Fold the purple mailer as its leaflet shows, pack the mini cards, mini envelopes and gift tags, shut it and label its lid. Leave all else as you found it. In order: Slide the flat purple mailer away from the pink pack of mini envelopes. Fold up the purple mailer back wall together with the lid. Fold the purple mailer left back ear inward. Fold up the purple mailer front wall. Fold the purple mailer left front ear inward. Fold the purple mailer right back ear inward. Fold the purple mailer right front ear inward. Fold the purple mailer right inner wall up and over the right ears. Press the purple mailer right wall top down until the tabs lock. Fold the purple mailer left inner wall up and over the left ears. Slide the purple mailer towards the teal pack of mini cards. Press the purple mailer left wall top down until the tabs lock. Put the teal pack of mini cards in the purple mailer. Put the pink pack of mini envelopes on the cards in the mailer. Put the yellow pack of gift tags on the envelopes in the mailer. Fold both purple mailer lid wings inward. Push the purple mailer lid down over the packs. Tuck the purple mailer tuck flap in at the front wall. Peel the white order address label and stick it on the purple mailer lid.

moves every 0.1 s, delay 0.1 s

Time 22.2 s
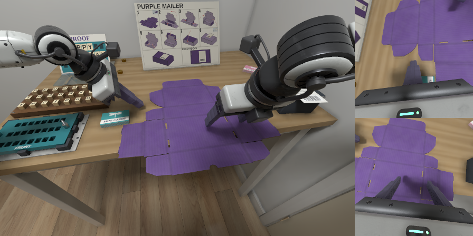C545 R529577323493588547599499517102e603497267 L464582351544583535535520409000e380519277 E504544

R469514472508500502500 L500500515500499479500
R476518481508500501500e470492516 L500500515499499479500
R485518490506500501500e476498515 L501501515499499480500
R493515496503500501500e488503511 L506500514500499483500
R498511499501500501500e496505507 L514500513500499487500
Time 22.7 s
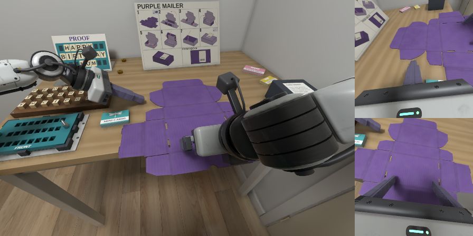C545 R517584312491581558599499517128e589492274 L464582359571561535542503409000e374532274 E504544

Re500503504 L525501510500500492500
R501504500 L532502507
L530501505
R501501500 L521501504
R501497501 L510501502
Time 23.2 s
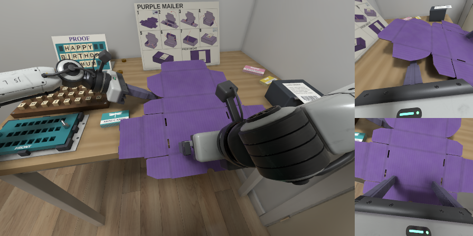C545 R517586312490581558599500517128e588493276 L478583364577554535542499409000e379537281 E504544

R500492503501500500500
R498488513504500500500
R497487522508500501500
R496491528511500502500
R496498527511500502500
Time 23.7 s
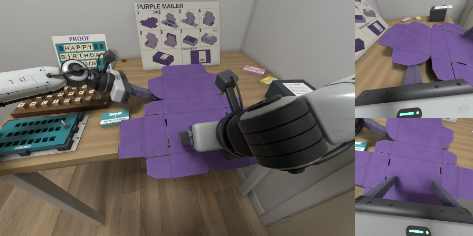C545 R516581318489576564599500517128e588493275 L479583364577554535542499409000e381536282 E504544

R497508517507500501500e492508511
R499515506503500500500e492509511
R500516501501500500500e494510510
R500517500e495509508
R500517500 L500499502
